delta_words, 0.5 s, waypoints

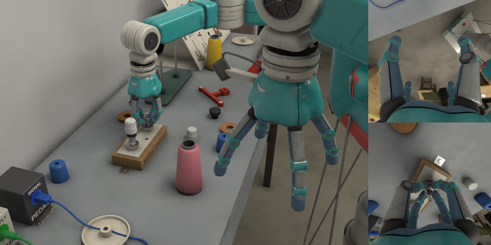R -102 531 885, 1 100 0, 82 0 -57, 16, tips 0 -15 122, 14 0 123, 0 14 123, -15 0 122. L 113 315 413, 0 100 0, -13 0 99, 126, tips 0 73 123, 73 0 123, 0 -73 123, -73 0 123. Base. Camera 599, -1 52 85, 100 1 0

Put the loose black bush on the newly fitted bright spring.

R up 23 tipaway 0 open 20t500491501i512500500m500511500r490500501 L right 0 tipaway 0 B499500500
